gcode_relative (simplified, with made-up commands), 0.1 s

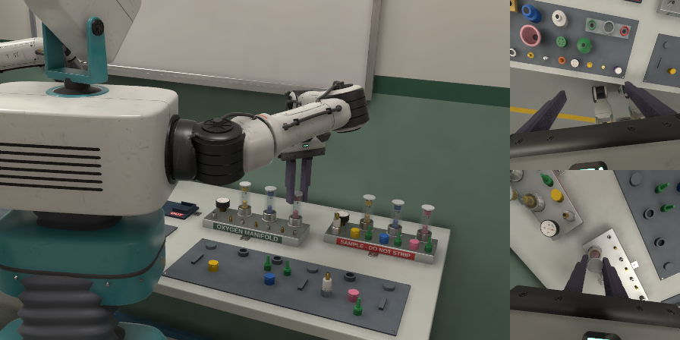R 553 -376 868, 0 0 -100, -55 84 0, 32. L 366 141 1008, 0 0 -100, 0 -100 0, 128. Base. Camera -821 -373 1435, 94 8 -34, 9 -100 3

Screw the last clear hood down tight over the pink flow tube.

T1 G91 G1 X0.0 Y0.0 Z0.0 A0.0 B0.0 C0.0 S45.8
